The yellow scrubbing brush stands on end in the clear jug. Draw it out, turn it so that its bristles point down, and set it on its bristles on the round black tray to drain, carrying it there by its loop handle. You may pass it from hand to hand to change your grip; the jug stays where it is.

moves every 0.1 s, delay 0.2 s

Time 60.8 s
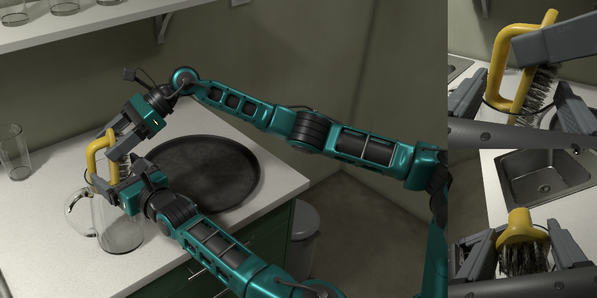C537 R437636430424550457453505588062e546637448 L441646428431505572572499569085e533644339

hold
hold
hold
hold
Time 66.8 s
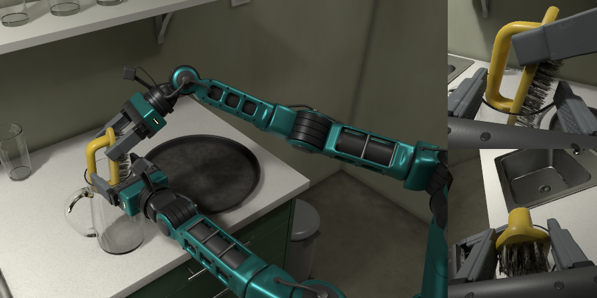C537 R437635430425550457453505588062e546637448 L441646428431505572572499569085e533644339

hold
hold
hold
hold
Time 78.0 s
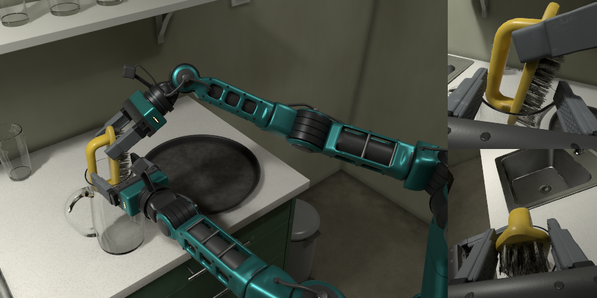C537 R438634430425550457453505588062e546636448 L441646429431505573573499569085e533644339

hold
hold
hold
hold
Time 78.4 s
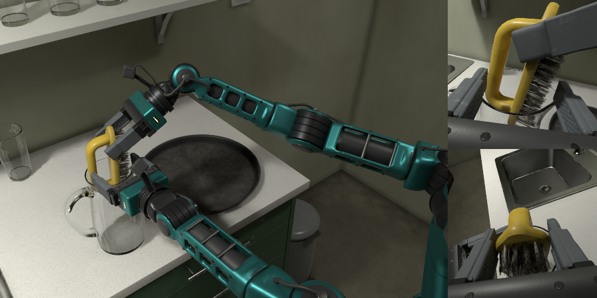C537 R438634430425550457453505588062e546636448 L441646429431505573573499569085e533644339

hold
hold
hold
hold
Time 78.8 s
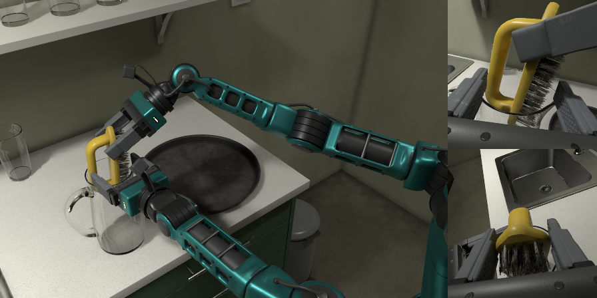C537 R438634430425550457453505588062e546636448 L441646429432505573573499569085e533644339

hold
R500493500
hold
hold
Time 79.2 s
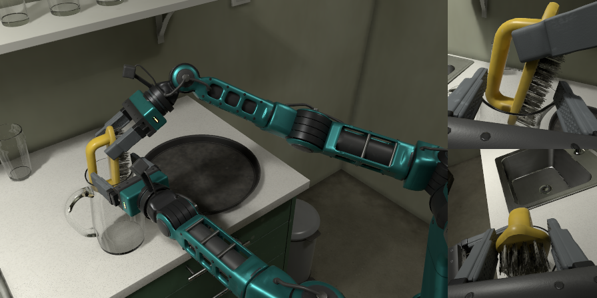C537 R438634430425550457453505588062e546636448 L441646429432505573573499569085e533644339

hold
hold
hold
hold
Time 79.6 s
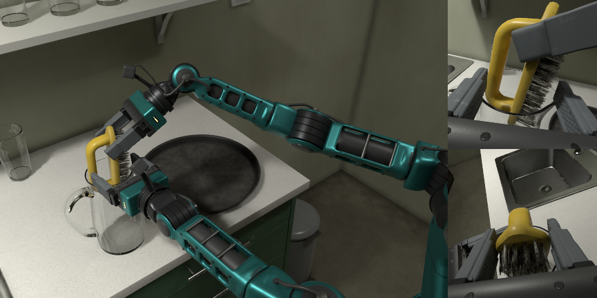C537 R438634430425550457453505588062e546636448 L441646428432505573573499569085e533644339

hold
hold
hold
hold
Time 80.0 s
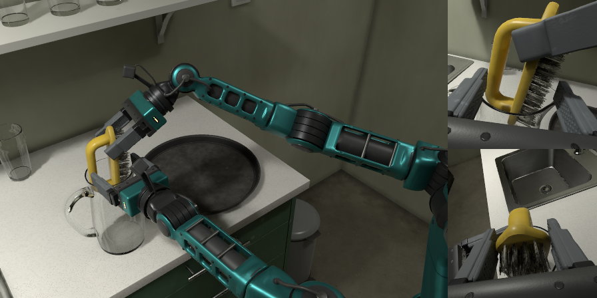C537 R438634430425550457453505588062e546636448 L441646428432505573573499568085e533644338

hold
R500493500
hold
hold
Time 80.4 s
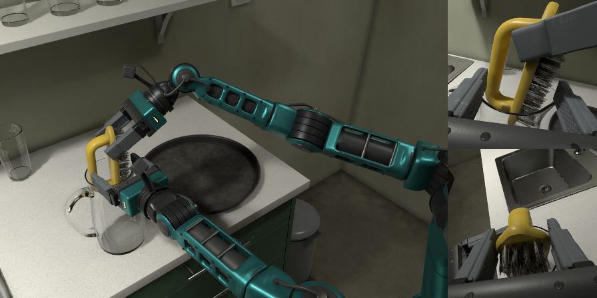C537 R438634430425550457453505588062e546636448 L441646428432505573573499568085e533644338

hold
hold
hold
hold
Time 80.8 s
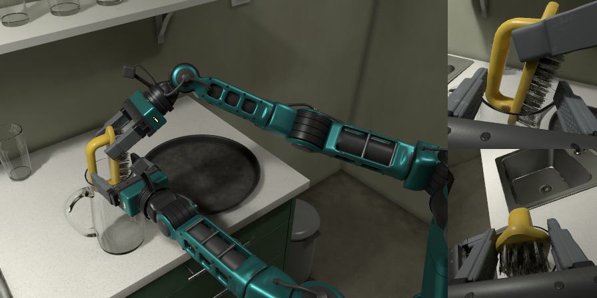C537 R438634430425550457453505588062e546636448 L441646428432505573573499568085e533644338

hold
hold
hold
hold
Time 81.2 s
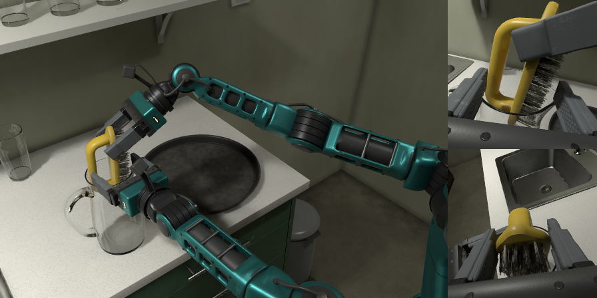C537 R438634430425550457453505588062e546636448 L441646428432505573573499568085e533644338

hold
hold
hold
hold
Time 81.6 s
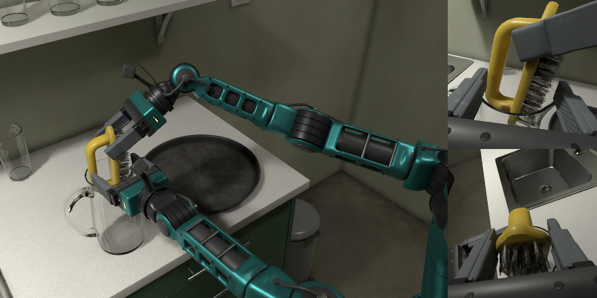C537 R438634430425550457453505588062e546636448 L441646428432505573573499568085e533644338

R500493501
hold
hold
hold
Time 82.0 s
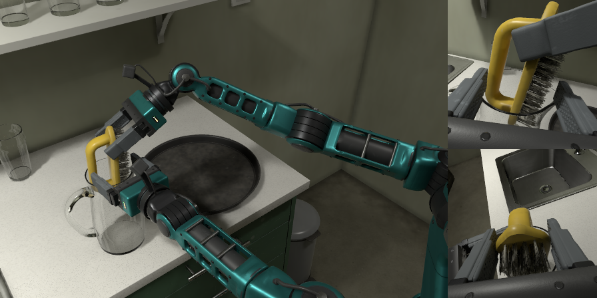C537 R437634430425550457453506588062e546636448 L441646428432505573573499568085e533644338

hold
hold
R500493500
hold
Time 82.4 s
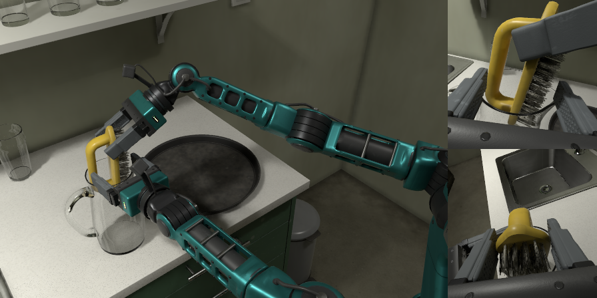C537 R438634430425550456453506588062e546636448 L441646428432505573573499568085e533644338

hold
hold
hold
hold
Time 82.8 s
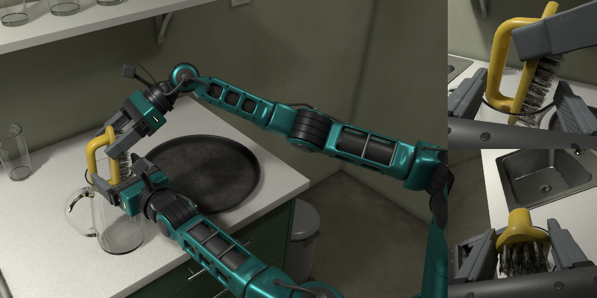C537 R438634430425550456453506588062e546636448 L441646428432505573573499568085e532644338

hold
R500493501500500501500
hold
hold
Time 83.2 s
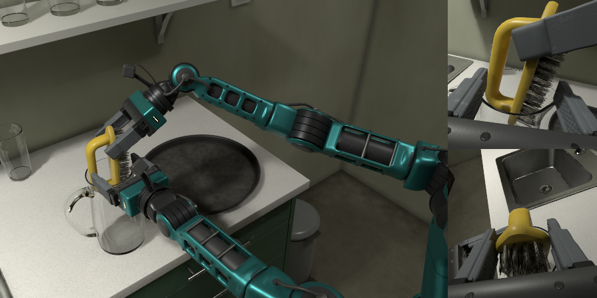C537 R438634430425550456453506588062e546636447 L441646428432505573573499568085e532644338

hold
hold
hold
R500493500
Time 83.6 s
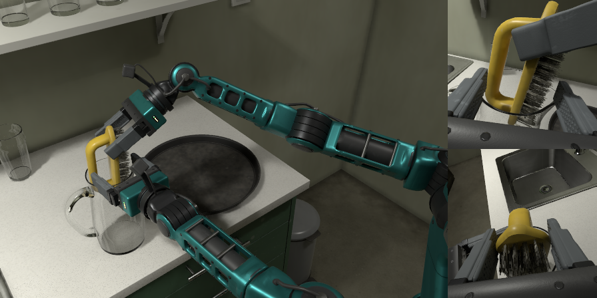C537 R437634430425550456453505588062e546635447 L441646428432505573573499568085e532644338

hold
hold
hold
hold
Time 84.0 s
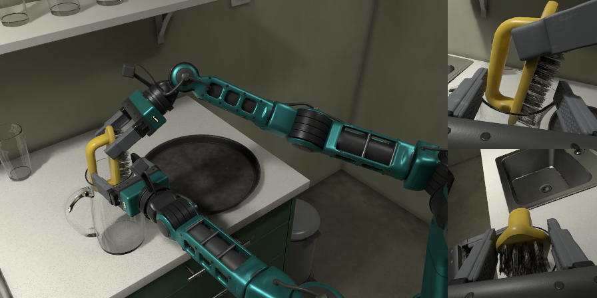C537 R437634430425550457453505588062e546635447 L441646428432505573573499568085e532644338

hold
R500493500
hold
hold
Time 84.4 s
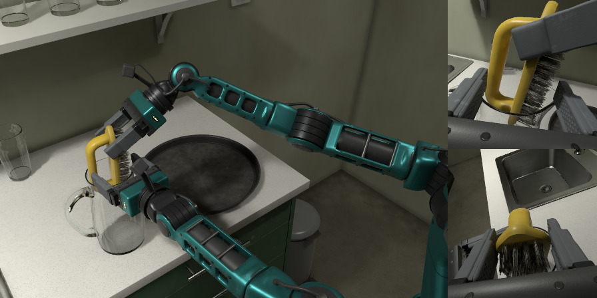C537 R437634430425550457453506588062e546635447 L441646428432505573573499568085e532644338

hold
R500493500
R500493500500499501500
hold
